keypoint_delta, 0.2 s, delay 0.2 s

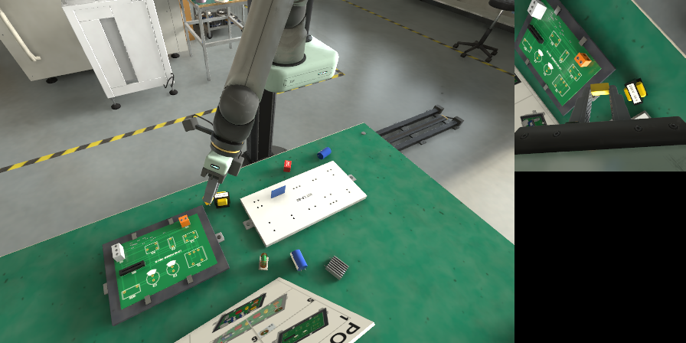R -102 483 341, -32 89 -31, 16 37 92, 25. Camera 578, 1 76 65, 100 -2 0

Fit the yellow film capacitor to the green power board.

R489507466477498526460476483
